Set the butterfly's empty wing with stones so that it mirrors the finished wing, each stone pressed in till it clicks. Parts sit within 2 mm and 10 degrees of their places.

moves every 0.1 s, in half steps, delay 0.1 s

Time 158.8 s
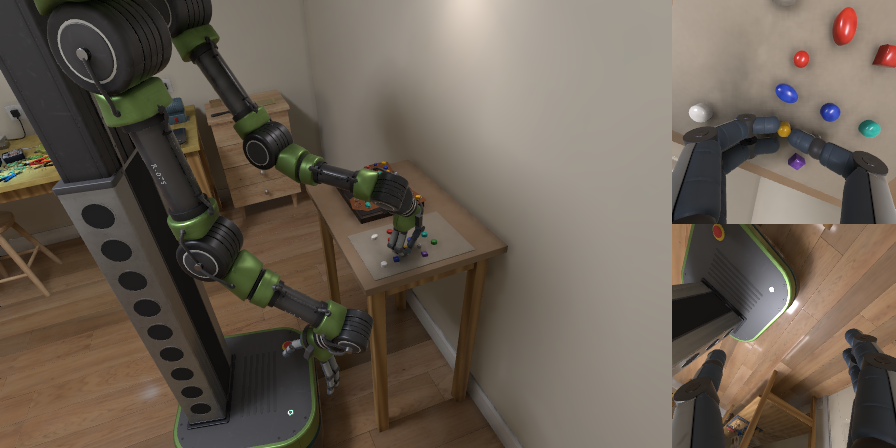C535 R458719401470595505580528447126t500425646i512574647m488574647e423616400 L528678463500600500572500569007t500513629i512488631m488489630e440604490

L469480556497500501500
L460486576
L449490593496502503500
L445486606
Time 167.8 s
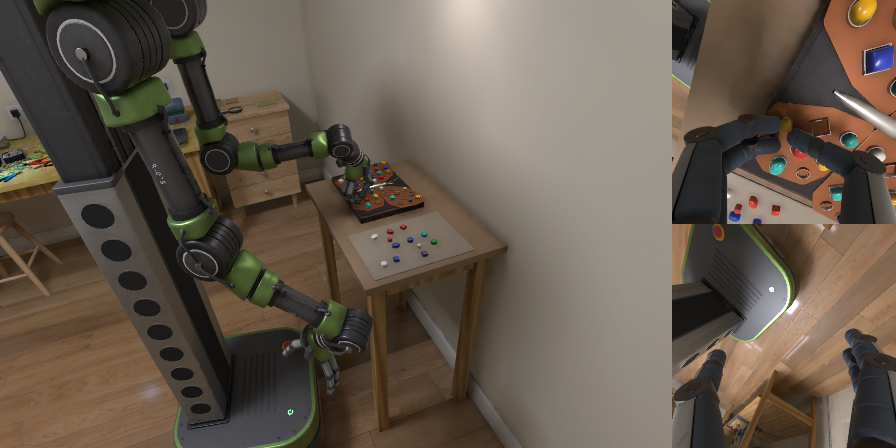C535 R458719401470595504580528447126t500425646i512574647m488574647e423616400 L497674525495600496572507569006t500512629i512488630m488490630e400617511

Lt500503500m500497500
Li500499500
L497498501
Lm500499501
Lt500501500
Lm500499501
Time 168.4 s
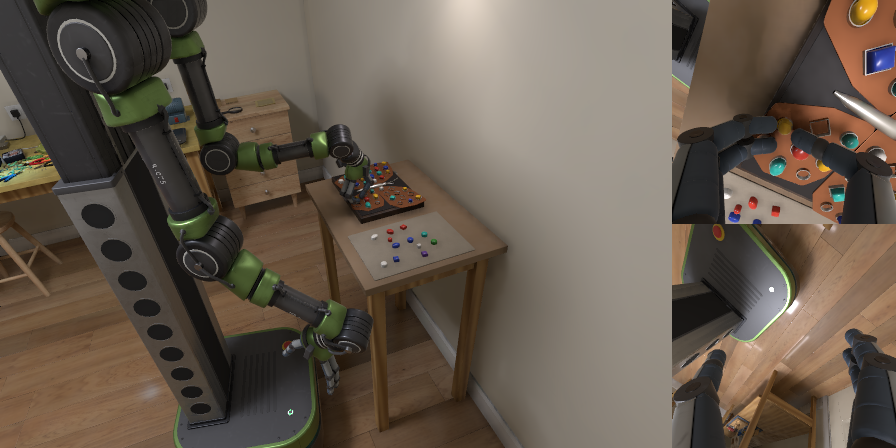C535 R458719401470595504580528447126t500425646i512574647m488574647e423616400 L497674525495600495572507569013t500516629i512485630m488486630e400617511

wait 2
L498486499498500504500
L496476498495500504500
L488468496491500509500
L478472491490500511500
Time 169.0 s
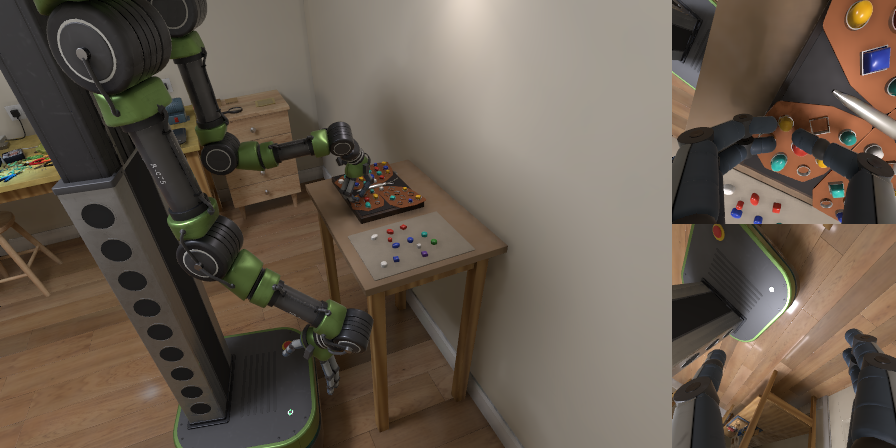C535 R458719401470595504580528447126t500425646i512574647m488574647e423616400 L496671525493600493572510568014t500516629i512485630m488486631e401617511

L473482491490500511500
L476494490492500507500
L483508493495500506500
L490518497
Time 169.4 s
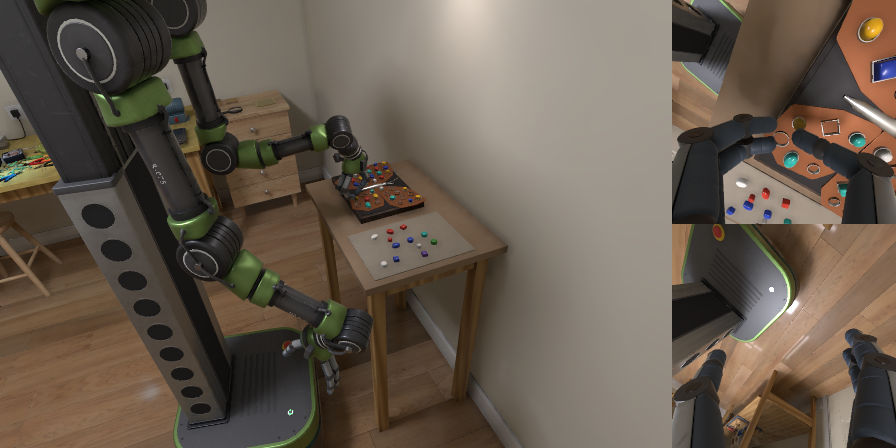C535 R458719401470595504580528447126t500425646i512574647m488574647e423616400 L493670523488599489572516568014t500516629i512485630m488486631e401617511

L497524501
L501526503500500500500
L501526503
L501528503t500503503
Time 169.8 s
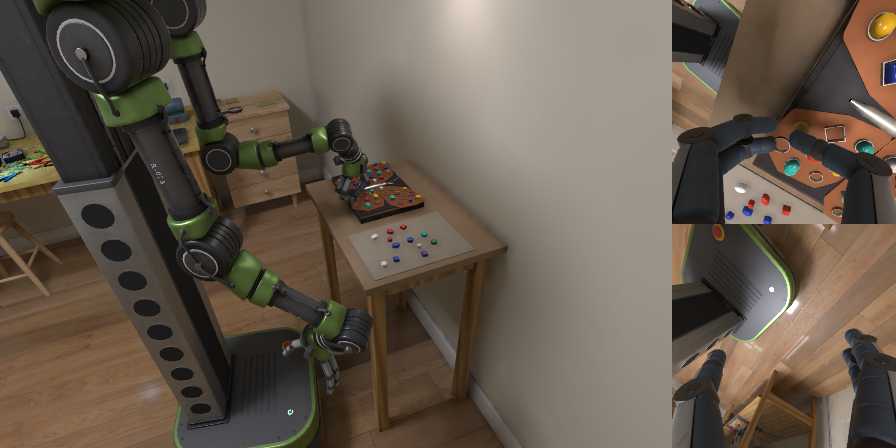C535 R458719401470595505580528447126t500425646i512574647m488574647e423616400 L493673523488599488572517568010t500512625i512485630m488486631e401617511

L499526502t500505505
L497524501t500508507
Lt500510509
L494518499t500513511
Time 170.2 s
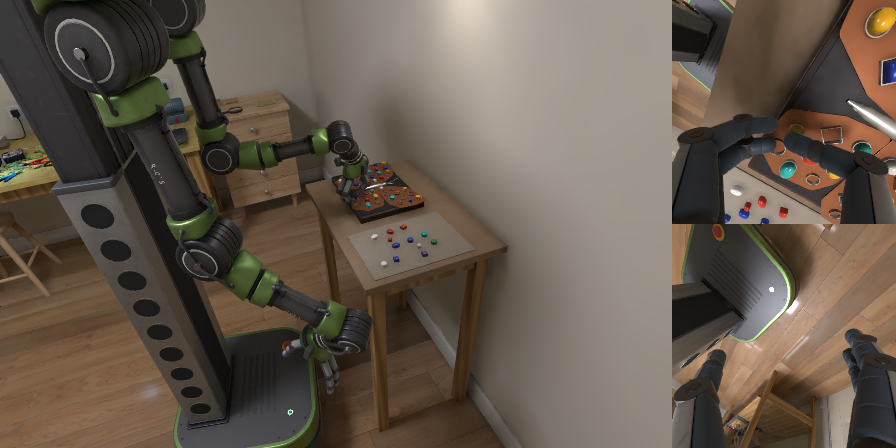C535 R458719401470595505580528447126t500425646i512574647m488574647e423616400 L494673524489599489572516568006t500509623i512485630m488486631e402617512

L491498495t500515512
L489478494t500519512i500498500m500497500
L495472502t500520511
L504474513t500518508m500498500
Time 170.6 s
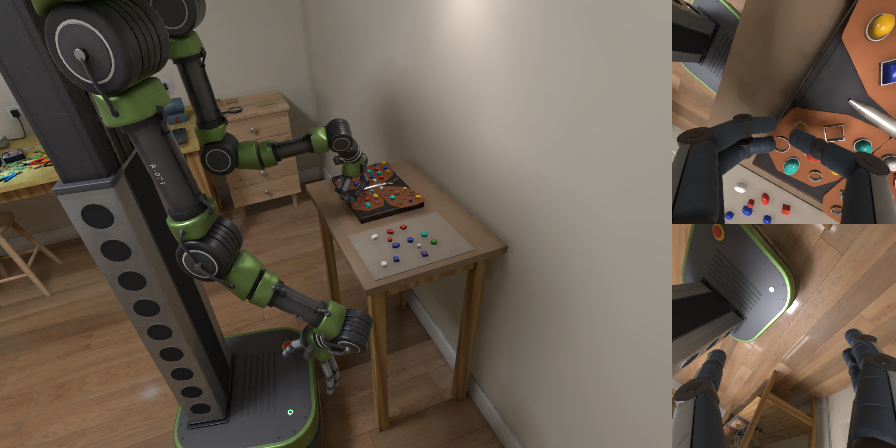C535 R458719401470595505580528447126t500425646i512574647m488574647e423616400 L492671523488599488571517568017t500518631i512484630m488484631e401617511

L512482520
L511490517t500499498
Lt500490494
L500498504t500489494
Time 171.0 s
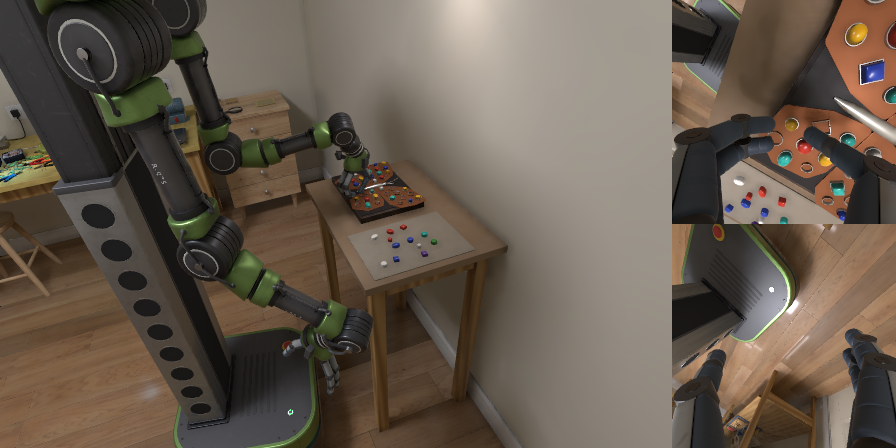C535 R458719401470595504580528447126t500425646i512574647m488574647e423616400 L495669526487598488571517568025t500525633i512483630m488483631e403617512

L497498501
hold
hold
L505500487501504498500t500498499i500501500m500501500
L514500469502508496500t500494496i500504498m500505498
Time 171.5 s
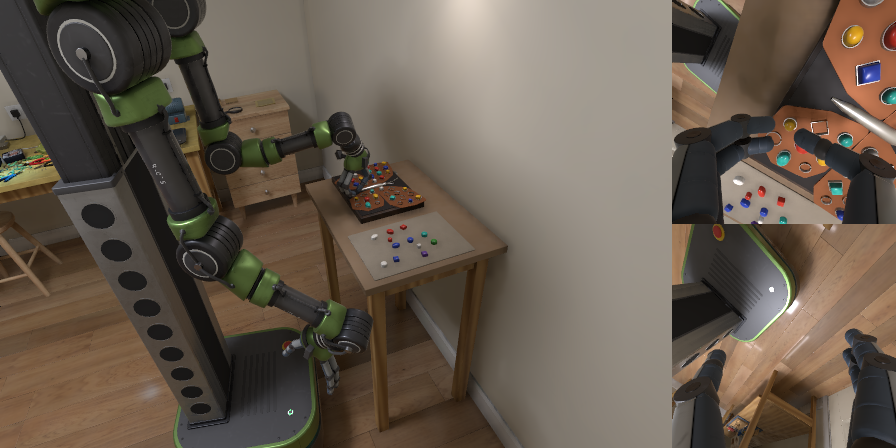C535 R458719401470595504580528447126t500425646i512574647m488574647e423616400 L494668526487598488571517568018t500518630i512483630m488483631e403617512

L524500445505514496500t500497498i500502499m500502499
L532498429505518494500t500494497i500505498m500505498
L540498410506520492500t500500501i500500501m500501500
L545498400505522491500t500502502m500499501
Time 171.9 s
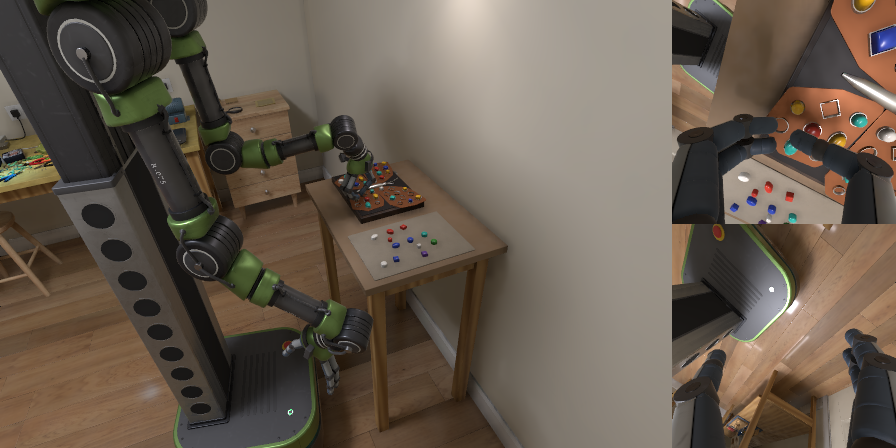C535 R458719401470595504580528447126t500425646i512574647m488574647e423616400 L499669517489599492577514562009t500513627i512487629m488487629e406616511

L549500393504522493500
L550502391504522493500t500502502m500498501
L550516391504522493500
L547532392503522490500
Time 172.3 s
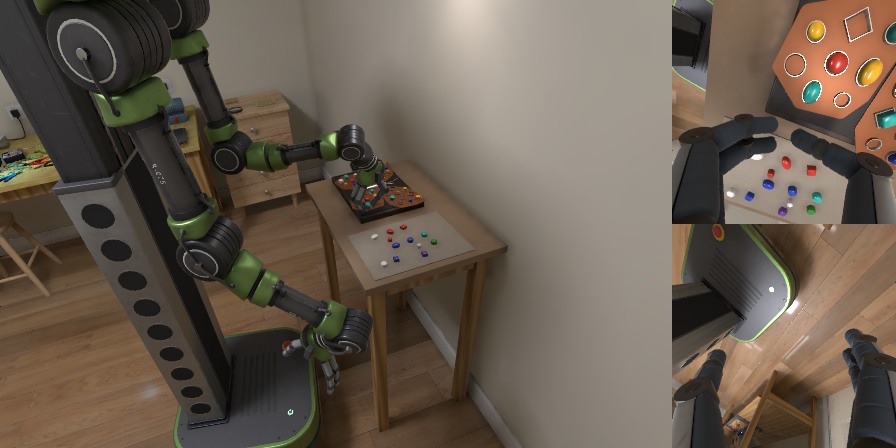C535 R458719401470595504580528447126t500425646i512574647m488574647e423616400 L507669500492600496585509552013t500516629i512486630m488486630e413616508

L544540399503522490500
L541536408503520490500
L535524424502520492500
L527514440502518492500
